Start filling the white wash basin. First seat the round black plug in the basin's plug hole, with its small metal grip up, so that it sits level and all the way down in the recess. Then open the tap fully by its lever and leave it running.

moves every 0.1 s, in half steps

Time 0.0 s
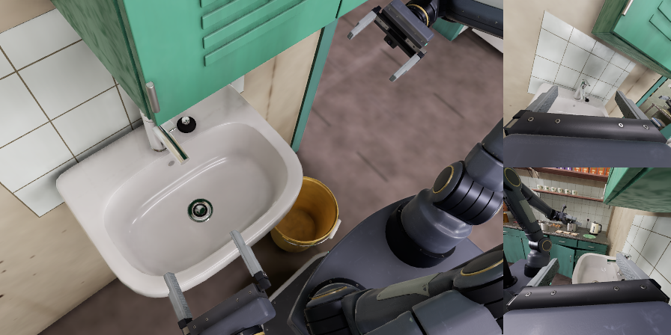C563 R570657395429507430431477568110e657629377 L490657294455507589582463545110e580619271

R500498498500500500460 L500500498
R493504497500502498460
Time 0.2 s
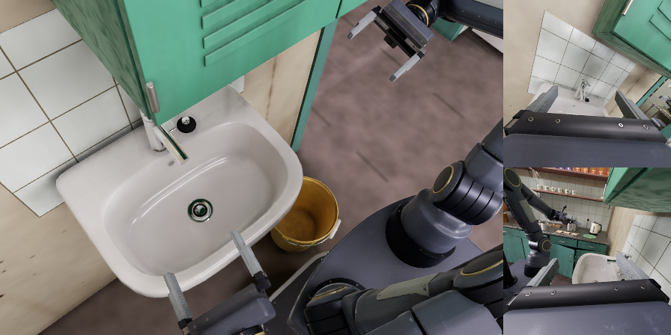C563 R570657395429507430431477568110e657629377 L490657294455507589582463545110e580619271

R486510498502504498460
R469522497501508494460
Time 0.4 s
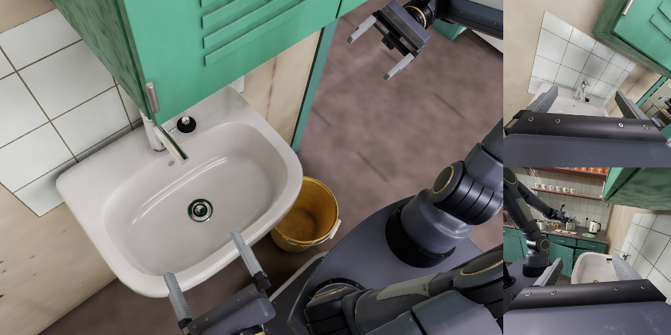C563 R568659395428508432432477569087e657629377 L490657294455507589582464545110e580619271

R449536496500512490460
R428550495502516484464
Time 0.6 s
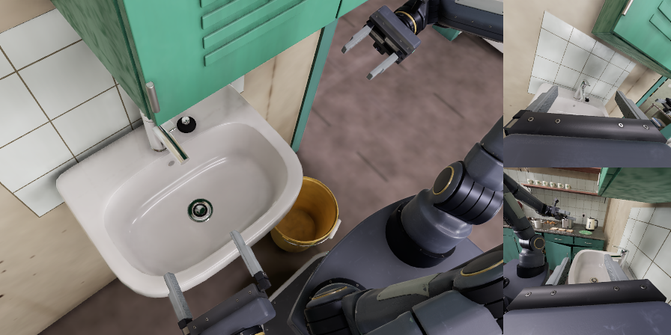C563 R562663395425511435434480573058e656629379 L490657294455507589582464545110e580619271

R413560497503520481500
R404568497503522479500
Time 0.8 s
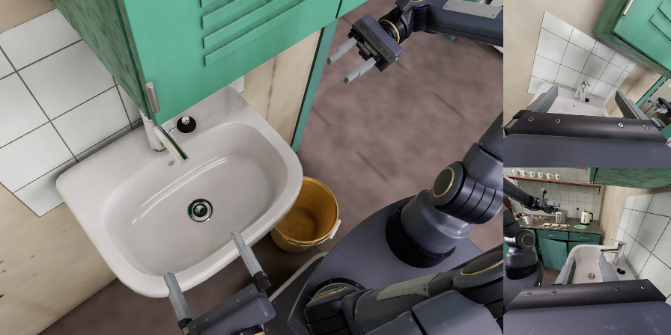C563 R552670395422517440438484577044e654630382 L490657294455507589582464545110e580619271

R400570497503524477500
R403570499503524477500
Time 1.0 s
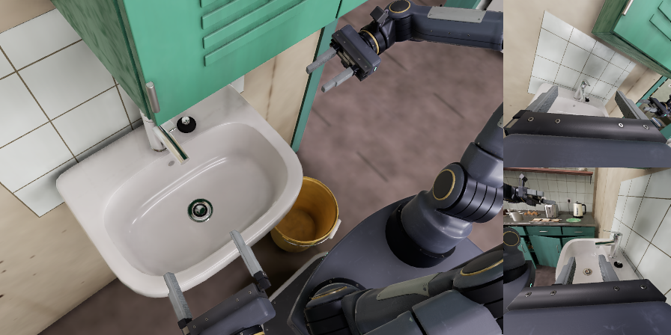C563 R542677394419524447443488581044e652632386 L490657294455507589582464545110e580619271

R403568501503526477500
R399570503503526477500
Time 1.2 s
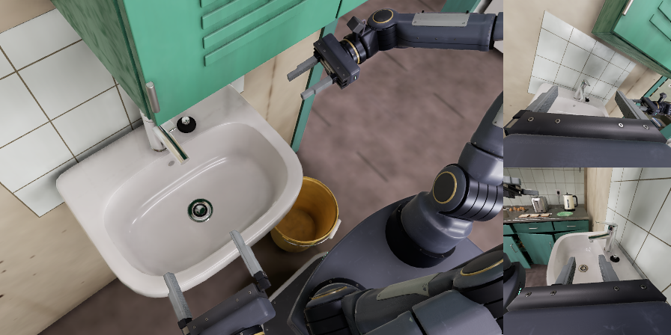C563 R532684394417530454450492586044e647634391 L490657294455507589582464545110e580619271

R399568503503526477500
R404564505503526477500
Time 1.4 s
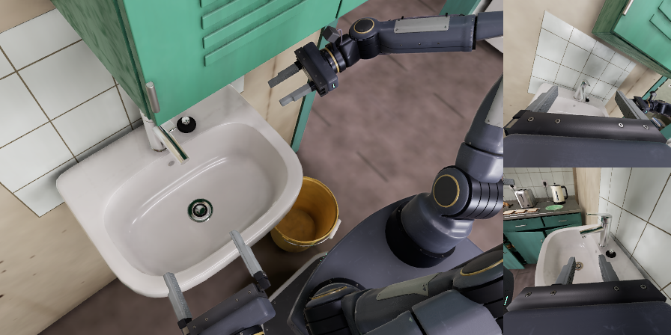C563 R522691395416537461456495590044e641636395 L490657294455507589582463545110e580619271

R406562506505526477500
R410558508505526477500
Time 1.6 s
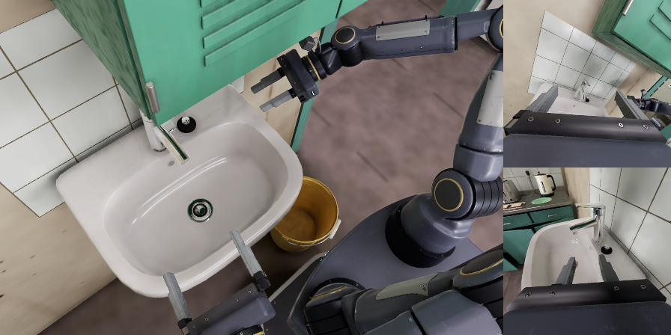C563 R514696395416543467462497592044e633637398 L490657294455507589582463545110e580619271

R414556509503526477500
R418552509503524479500
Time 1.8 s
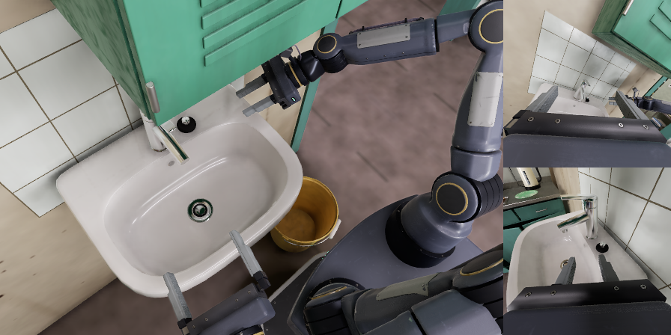C563 R503703396417551476472499596044e623637398 L490657294455507589582463545110e580619271

R423548510503524479500
R427544511503522481500
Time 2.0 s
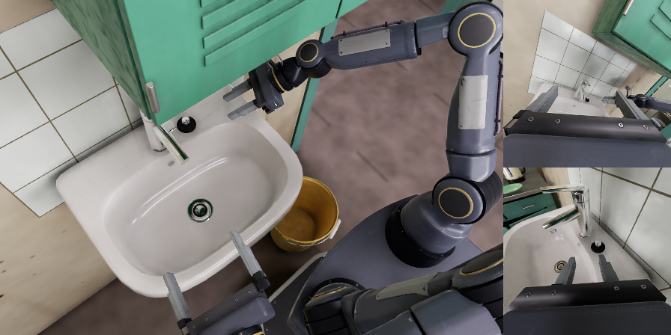C563 R496708397420557483479500598044e613637396 L489657294455507589582463545110e580619271

R427544511503522481500
R433542510503520481500
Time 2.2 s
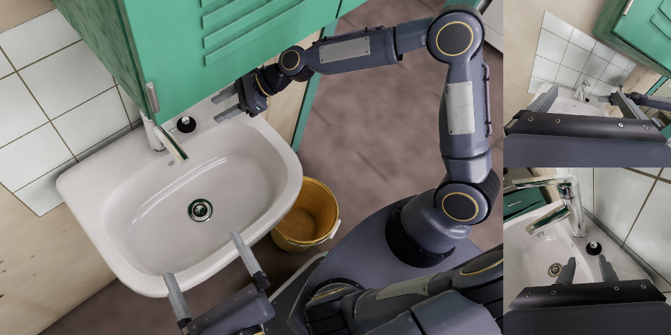C563 R488713399423562489486500599044e602637392 L489657294455507589582463545110e580619271

R445532509502518486500
R461522508502512490500
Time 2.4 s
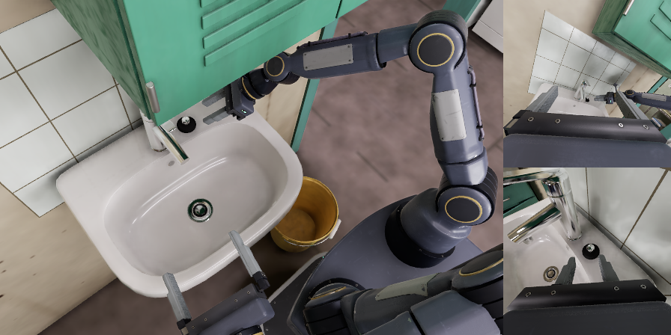C563 R482716399425566493492500600044e593637387 L489657294455507589582463545110e580619271

R473516506501510492500
R486508504
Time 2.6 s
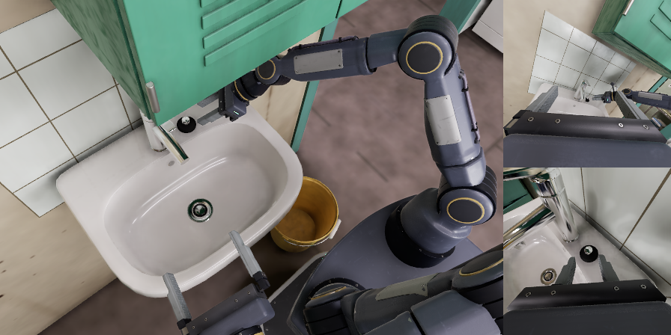C563 R480718400427568496494500600044e588638383 L489657294455507589582463545110e580619271

R496502501
hold
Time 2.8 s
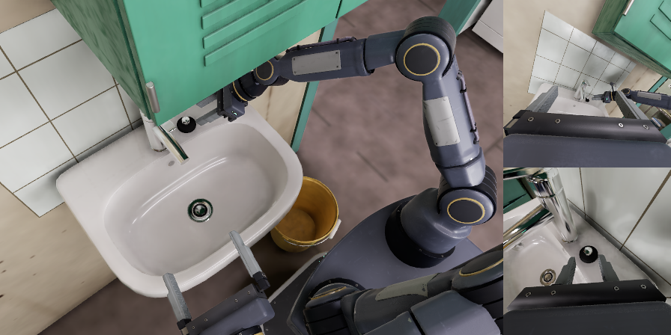C563 R479718400427568496495500600044e587638383 L489657294455507589582463545110e580619271

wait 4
R504496497
hold
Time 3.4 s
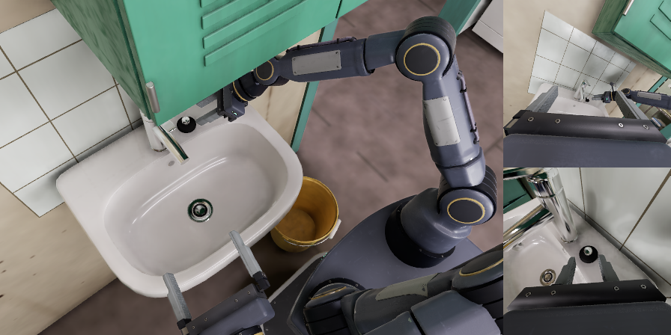C563 R479718400427568496495500600044e587638383 L489657294455507589582463545110e580619271

hold
hold
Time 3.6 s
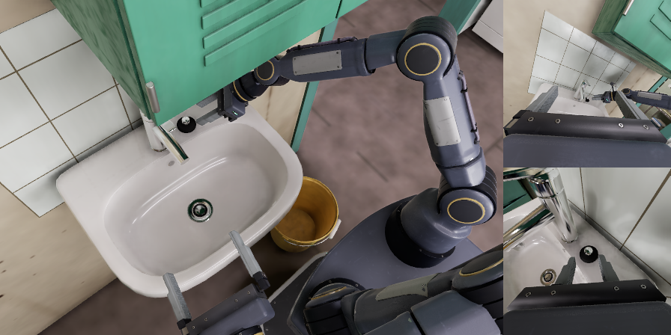C563 R480718400427568496495500600044e587638383 L489657294455507589582463545110e580619271

R496502499
R490508500
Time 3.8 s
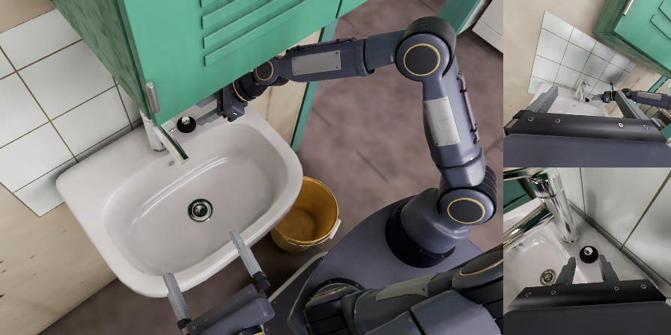C563 R479718400427568496495500600044e587638383 L489657294455507589582463545110e580619271

R479518497
R471524498
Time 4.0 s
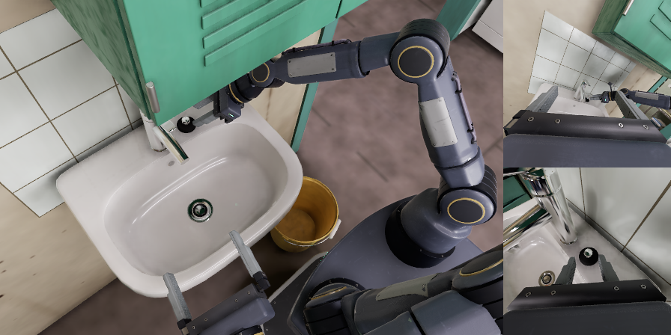C563 R476721400427568496495500600044e585639383 L489657294455507589582463545110e580619271

R469528497
R473524498
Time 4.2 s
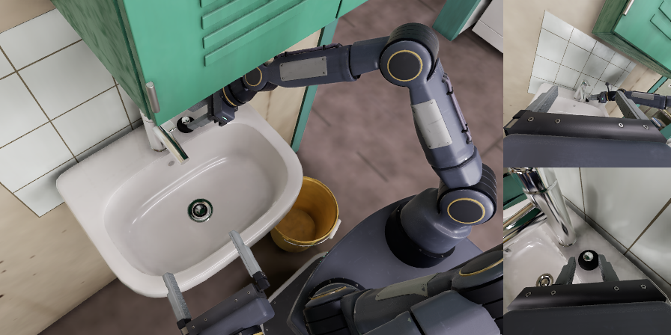C563 R473724400427568496495500600044e581642383 L489657294455507589582463545110e580619271

R477520497
R482514499502500500460
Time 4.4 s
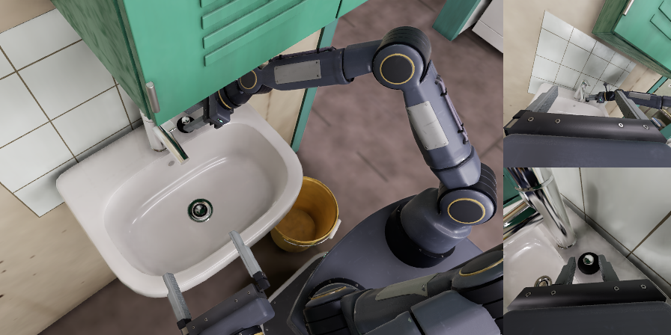C563 R471726399427568496495500600044e578645383 L489657294455507589582463545110e580619271

R490510498500500500460
R494506499500500500460
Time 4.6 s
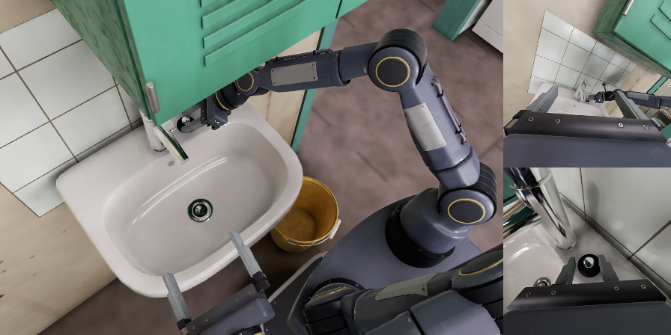C563 R469727399427568496495500600039e577646383 L489657294455507589582463545110e580619271

hold
R502498500500500500468
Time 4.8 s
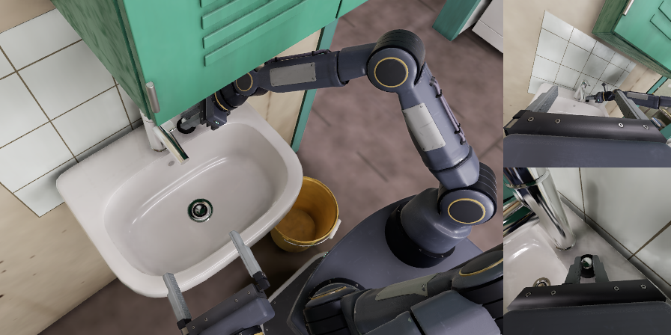C563 R469727399427568496495500600020e576646383 L489657294455507589582463545110e580619271

hold
hold
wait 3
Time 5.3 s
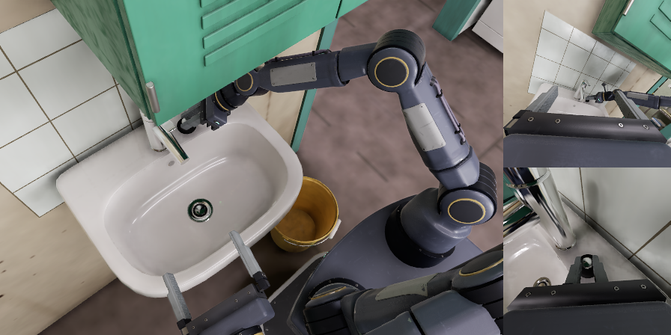C563 R469727399427568496495500600020e576646383 L489657294455507589582463545110e580619271

R503488495
R507478491
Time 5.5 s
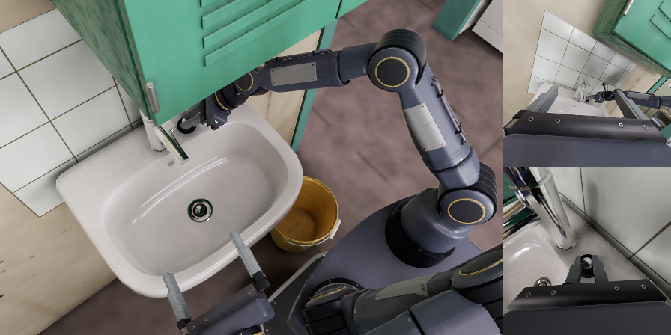C563 R469726399427568496495500600020e577646383 L489657294455507589582463545110e580619271

R514464476
R522458458
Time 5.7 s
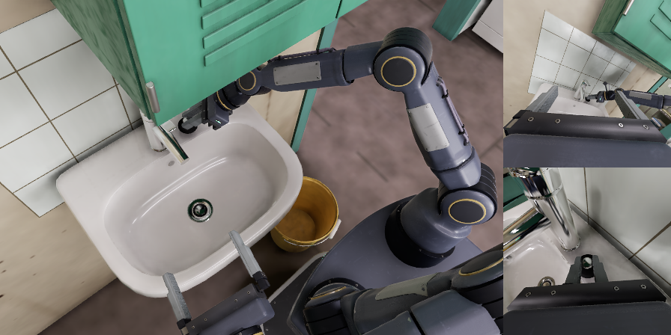C563 R471722396427568496495500600020e578643381 L489657294455507589582463545110e580619271

R534470432500496500500
R545494412500492500500
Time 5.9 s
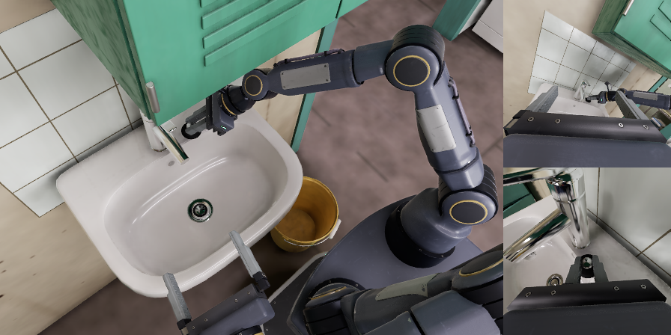C563 R473720391427568495494500600020e581639378 L489657294455507589582463545110e580619271

R550520403500488500500
R548536404500486500500
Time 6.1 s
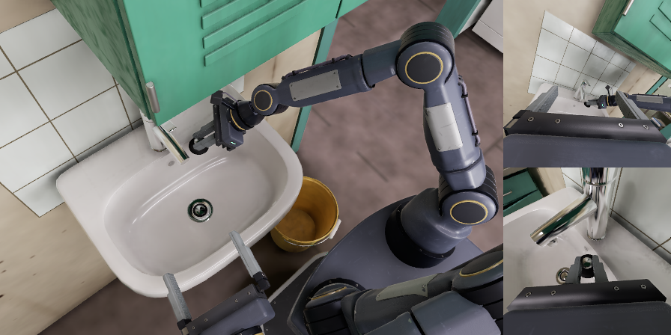C563 R480722379427568492489500599020e584636377 L489657294455507589582463545110e580619271

R545552410500490500500
R542562417500492500500
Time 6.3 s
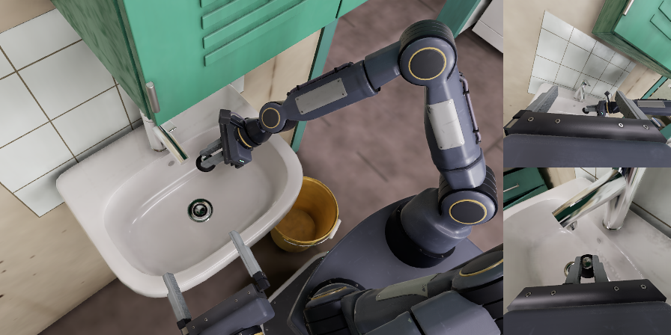C563 R484728370428568490486500599020e585636379 L489657294455507589582463545110e580619271

R536566430
R529564441
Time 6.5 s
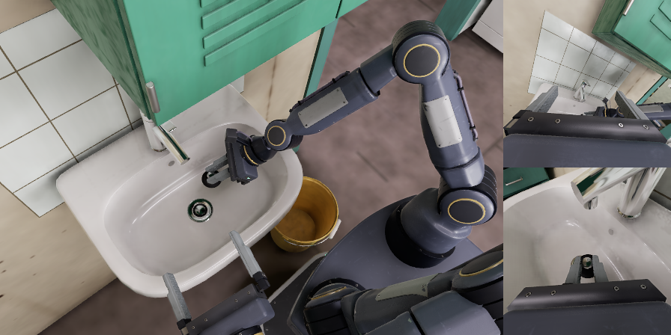C563 R487735363428568489484500599020e584639382 L489657294455507589582463545110e580619271

R521556454500498500500e477536524
R517546465e478532518
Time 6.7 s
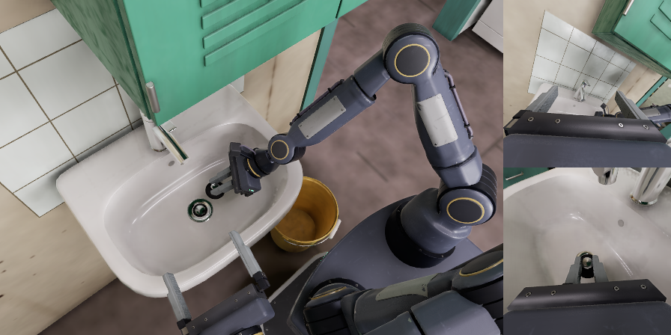C563 R489741359428568488484500599020e582643385 L489658294455507589582463545110e580619271

R513530478e486522512
R508518487e491516507
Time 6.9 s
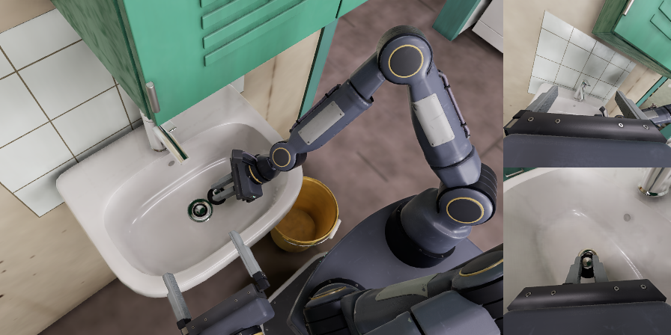C563 R490744357428568488483500599020e580646386 L489657294455507589582463545110e580619271

R505508493e495508505
Re498502502
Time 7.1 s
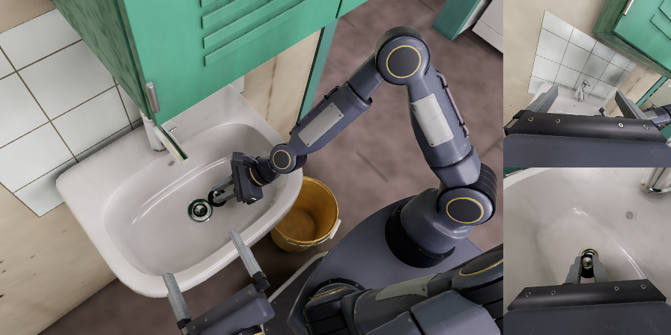C563 R490745356428568488483500599020e580647387 L489657294455507589582463545110e580619271

hold
hold
hold
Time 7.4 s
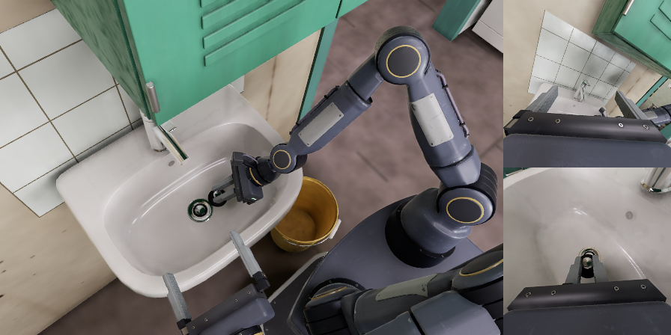C563 R490745356428568488483500599020e580647387 L489658294455507589582463545110e580619271

R496504499
R491510497
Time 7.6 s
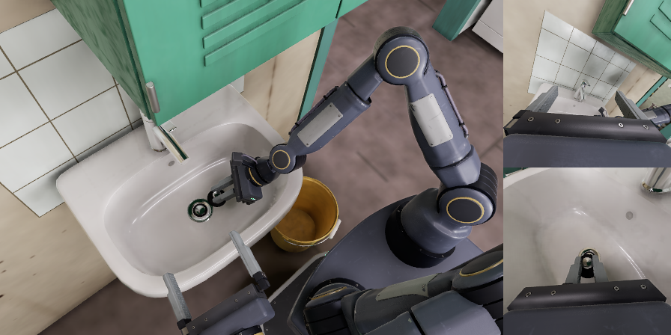C563 R490746356428568488483500599020e579647387 L489657294455507589582463545110e580619271

R483518497
R475522496
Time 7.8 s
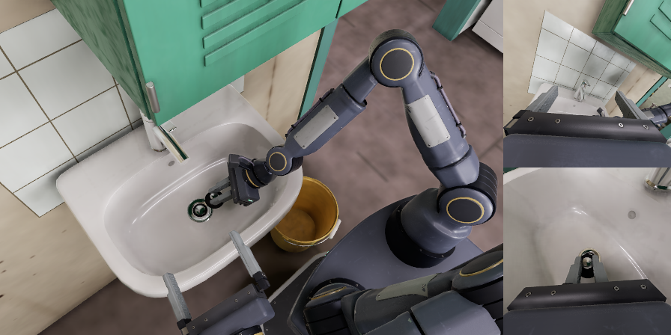C563 R488748356428568488483500599020e577649387 L489657294455507589582463545110e580619271

R471526496
R471528496
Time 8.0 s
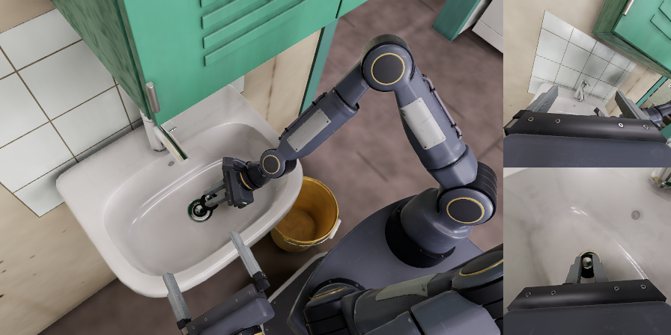C563 R484751355428569488483500599020e574652386 L489657294455507589582463545110e580619271

R473530496
R475530496
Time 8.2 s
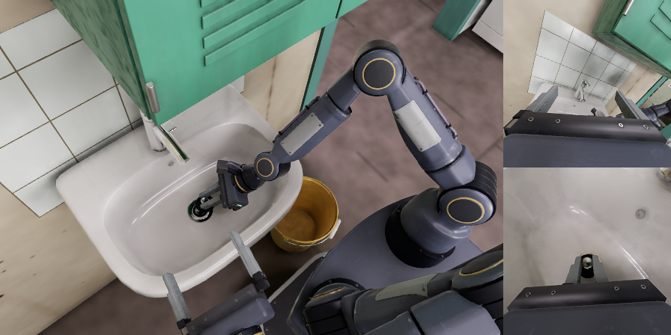C563 R481754355428568488483500599020e571655386 L489657294455507589582463545110e580619271

R479532497
R486532498
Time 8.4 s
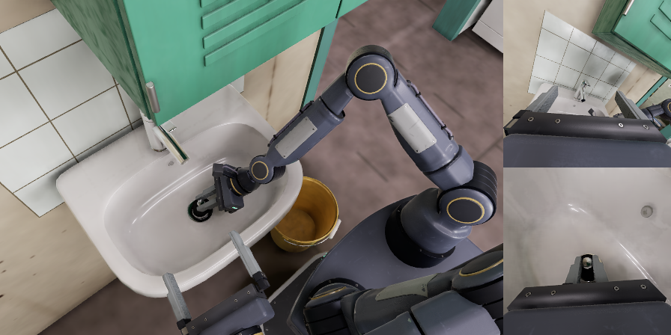C563 R480757355428569488483500599020e569659386 L489657294455507589582463545110e580619271

R492528499
R498522498
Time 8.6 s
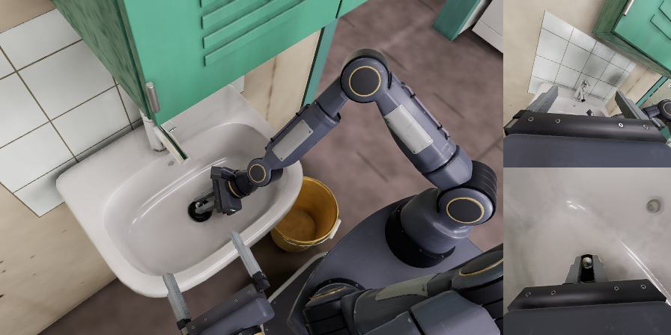C563 R478761355428568488483500599020e567662387 L489658294455507589582463545110e580619271

R502518500
R502516500
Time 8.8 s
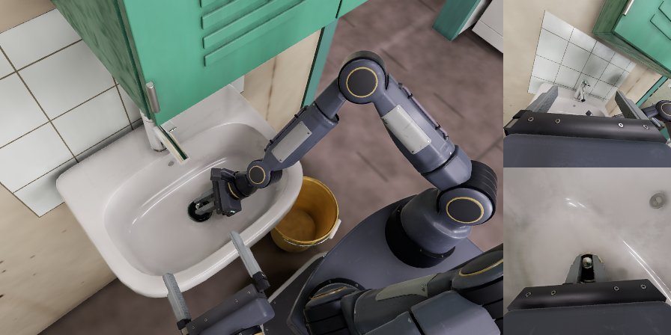C563 R478763355428568488483500599020e566664388 L489657294455507589582463545110e580619271

R502514500
R502514498e494514501
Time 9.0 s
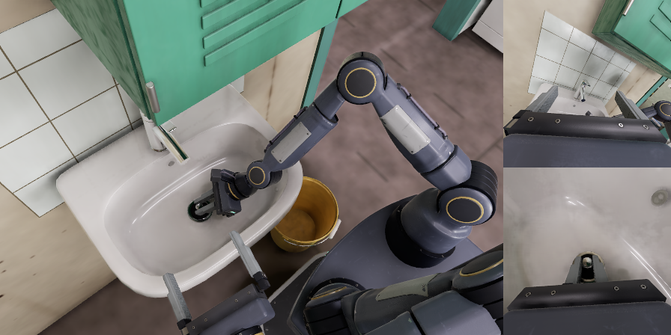C563 R478763355428568488483500599020e566665388 L490657294455507589582463545110e580619271

R504518499e494516503
R504522499e494518503
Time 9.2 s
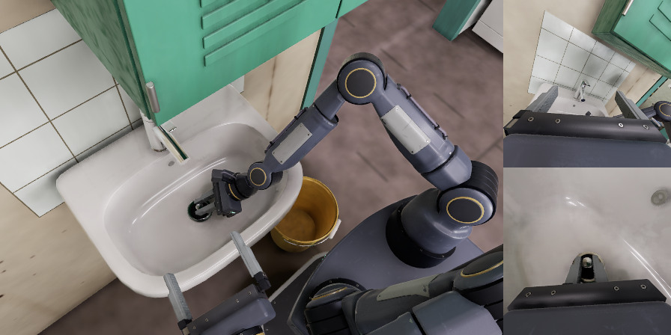C563 R478763355427567488483499599020e566666389 L490657294455507589582463545110e580619271

R504522499e494514501
Re491512497
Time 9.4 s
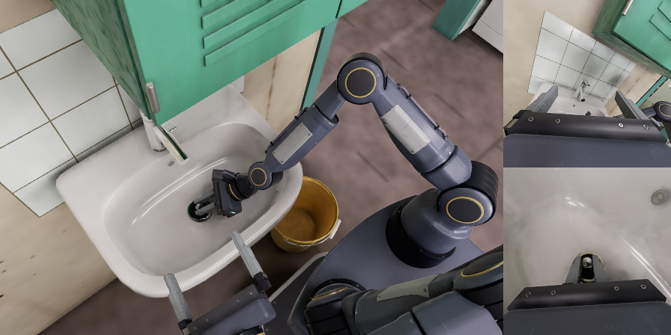C563 R478763355427567488483499599020e566667389 L490657294455507589582463545110e580619271

hold
hold
R504510499
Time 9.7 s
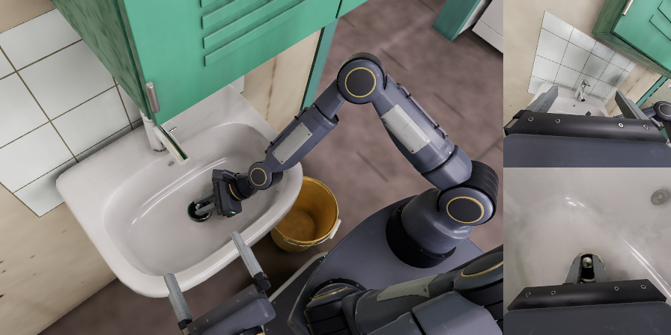C563 R478763355427567488483499599020e566667389 L490657294455507589582463545110e580619271

R504502499499500496518
R504500499
